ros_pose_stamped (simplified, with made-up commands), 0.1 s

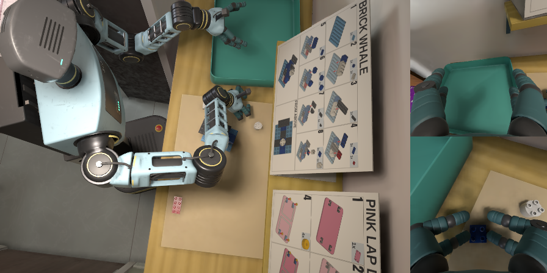R 565 -48 33, 61 2 -79, 3 -100 0, 24, tips 19 -20 109, 19 20 109, -19 20 109, -19 -21 109. L 577 155 277, 88 -7 -47, -22 -93 -28, 112, tips 19 66 131, 19 -66 131, -19 -66 131, -19 66 131. Base. Camera 308 -390 1147, 5 22 -97, 96 -27 -1
right_pose: {position: {x: 0.5650, y: -0.0479, z: 0.0334}, orientation: {x: -0.946, y: -0.015, z: -0.324, w: 0.005}}
right_gripper: {position: 0.0239}
right_thumb: {thumb_x: 0.0186, thumb_y: -0.0201, thumb_z: 0.1093}
right_index: {index_x: 0.0186, index_y: 0.0200, index_z: 0.1093}
right_middle: {middle_x: -0.0186, middle_y: 0.0205, middle_z: 0.1093}
right_ring: {ring_x: -0.0186, ring_y: -0.0206, ring_z: 0.1093}
left_pose: {position: {x: 0.5770, y: 0.1551, z: 0.2769}, orientation: {x: -0.840, y: 0.170, z: -0.511, w: 0.064}}
left_gripper: {position: 0.1117}
left_thumb: {thumb_x: 0.0186, thumb_y: 0.0661, thumb_z: 0.1310}
left_index: {index_x: 0.0186, index_y: -0.0661, index_z: 0.1310}
left_middle: {middle_x: -0.0186, middle_y: -0.0661, middle_z: 0.1310}
left_ring: {ring_x: -0.0186, ring_y: 0.0661, ring_z: 0.1310}
base: {forward: 0.0000, left: 0.0000, turn_left: 0.000}

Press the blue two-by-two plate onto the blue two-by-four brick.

right_pose: {position: {x: 0.5652, y: -0.0477, z: 0.0312}, orientation: {x: -0.946, y: -0.016, z: -0.324, w: 0.006}}
right_gripper: {position: 0.0245}
right_index: {index_x: 0.0186, index_y: 0.0206, index_z: 0.1091}
right_middle: {middle_x: -0.0186, middle_y: 0.0195, middle_z: 0.1088}
right_ring: {ring_x: -0.0186, ring_y: -0.0212, ring_z: 0.1094}
left_pose: {position: {x: 0.5770, y: 0.1549, z: 0.2766}, orientation: {x: -0.840, y: 0.170, z: -0.511, w: 0.064}}
base: {forward: 0.0000, left: -0.0001, turn_left: 0.000}
